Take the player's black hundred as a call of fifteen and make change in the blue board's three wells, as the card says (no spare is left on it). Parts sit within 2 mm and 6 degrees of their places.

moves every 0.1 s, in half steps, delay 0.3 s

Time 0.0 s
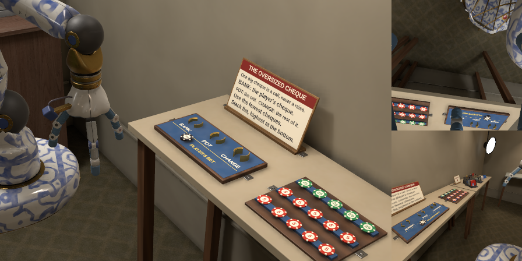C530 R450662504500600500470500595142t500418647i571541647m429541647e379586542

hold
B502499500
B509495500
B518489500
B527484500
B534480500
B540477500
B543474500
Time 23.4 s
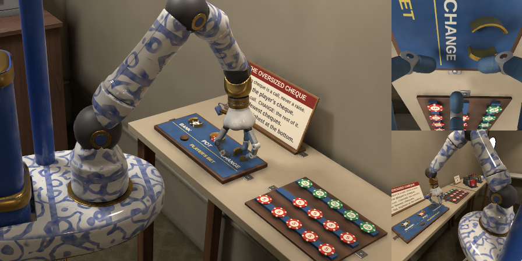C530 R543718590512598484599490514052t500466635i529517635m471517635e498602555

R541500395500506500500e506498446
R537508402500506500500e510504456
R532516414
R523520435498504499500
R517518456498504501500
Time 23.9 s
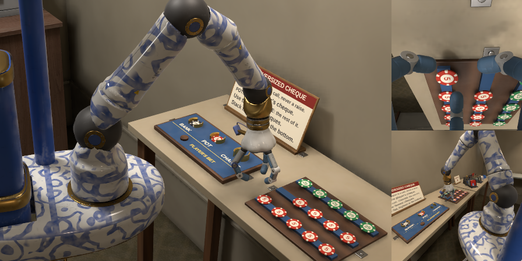C530 R553718562512598484599490509052t500466635i529517635m471517635e498600541

R509514479
R504510493500502500500
hold
hold
R498500501
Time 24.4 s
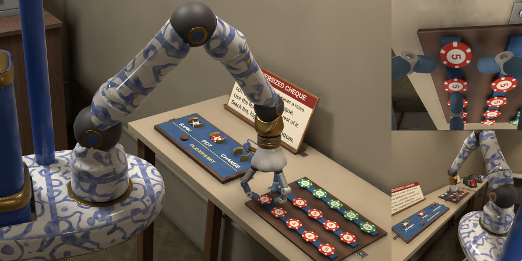C530 R558723549511598483599490506052t500466635i529517635m471517635e501602535

hold
R500502500
R500510500
R500520500
R498518501
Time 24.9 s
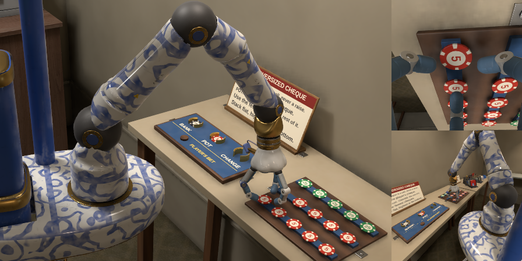C530 R558723549511598483599490506052t500466635i529517635m471517635e502602536

R500512500499498498500
R500504500
R500500500500500500500
hold
hold
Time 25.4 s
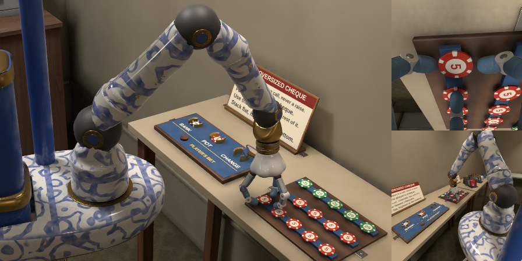C530 R558727549512598482599489506052t500466635i529517635m471517635e504604537

Rt500503498i498498498m502499498
Rt500505497i496497497m504498497
Rm504498498
Rt500503499i496498499m503498499
Ri495498500m504497500
Ri496498500
Rt500498501i499499499m502499499
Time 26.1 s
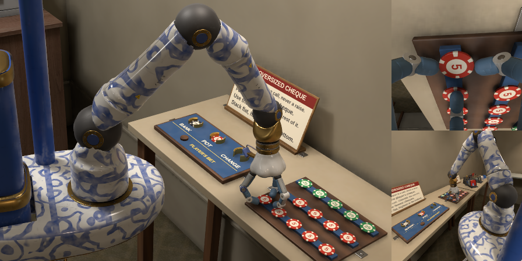C530 R558727549511598483599490506045t500470633i527515633m474515633e504604537

Rt500499501
Rt500503499i497497499m503499499
Rt500504498
hold
R500498500i498497499
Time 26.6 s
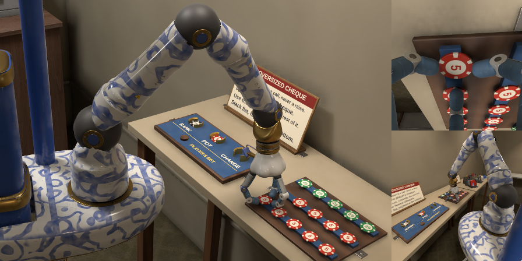C530 R558727549511598483599490506040t500469634i524514632m478513632e504604537

R500494500t500502499i498496499
R498482501
R496468507
R488462530
R477462560
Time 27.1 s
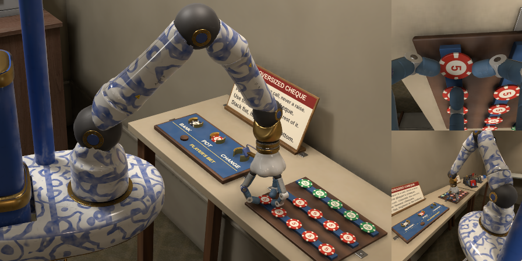C530 R558726549511598483599490506037t500471633i523514633m480512631e503604537

R468476586
R461490598500498500500e494498537
R460498603
R459500605501498502500
R459500605501498502500
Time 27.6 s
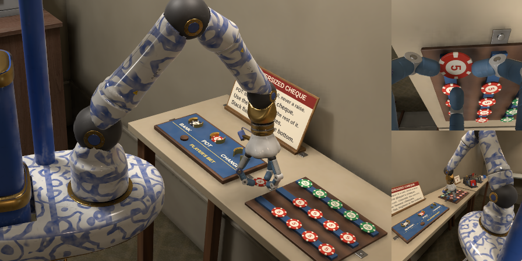C530 R553718560512598482599489506037t500470633i523514633m480512631e498600541

R459500605
R459500605500498500500
R461500604500496500500
R461500604
R460500603e506524550
